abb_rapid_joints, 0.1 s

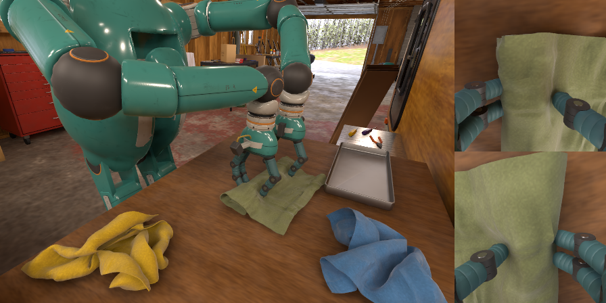R joints 72 32 -66 88 71 -90 -103, 454 -53 829, -2 0 -100, -99 17 2, 42, tips 0 -30 145, 12 29 147, -12 29 146. L joints 101 35 -109 85 -77 57 54, 477 74 830, -2 0 -100, 99 -17 -2, 42, tips 0 30 146, 12 -29 147, -12 -29 147. Torso joints 482. Base. Camera 655 -511 1138, -47 78 -41, 85 53 3
T_ROB_R: MoveAbsJ [71.8,31.9,-65.5,88.2,71.3,-89.7,-102.6], vmax, fine, tool0;
T_ROB_R: g_MoveTo 41.6;
T_ROB_R: Set_thumb [0.0,-29.7,145.4];
T_ROB_R: Set_index [11.5,29.1,146.8];
T_ROB_R: Set_middle [-11.5,28.9,146.4];
T_ROB_L: MoveAbsJ [101.0,35.2,-109.1,84.9,-76.5,56.8,54.4], vmax, fine, tool0;
T_ROB_L: g_MoveTo 42.2;
T_ROB_L: Set_thumb [0.0,29.9,145.7];
T_ROB_L: Set_index [11.5,-29.5,146.6];
T_ROB_L: Set_middle [-11.5,-29.3,146.7];
Set_torso [482.3];
Set_base [0.0,0.0,0.0];

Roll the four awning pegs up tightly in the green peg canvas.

T_ROB_R: MoveAbsJ [73.1,32.6,-64.5,89.5,72.7,-91.3,-102.0], vmax, fine, tool0;
T_ROB_R: g_MoveTo 41.7;
T_ROB_R: Set_thumb [0.0,-30.5,145.2];
T_ROB_R: Set_index [11.5,29.5,146.7];
T_ROB_R: Set_middle [-11.5,29.3,146.3];
T_ROB_L: MoveAbsJ [102.9,36.4,-108.6,86.1,-75.3,58.1,54.3], vmax, fine, tool0;
T_ROB_L: Set_thumb [0.0,29.8,145.7];
T_ROB_L: Set_index [11.5,-29.6,146.5];
T_ROB_L: Set_middle [-11.5,-29.4,146.6];
Set_base [0.1,0.0,0.0];
